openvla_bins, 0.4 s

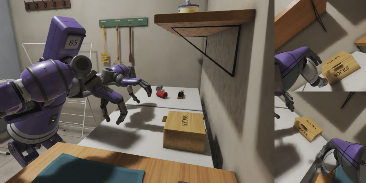R -88 102 655, 1 96 27, 100 1 -7, 25, tips 15 27 124, 21 67 125, 4 67 125, -13 67 122. L 30 30 875, 56 83 7, -78 50 37, 52, tips 15 -13 124, 21 -80 126, 4 -81 125, -12 -81 122. Base. Camera 435, -1 -96 -27

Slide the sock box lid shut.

done
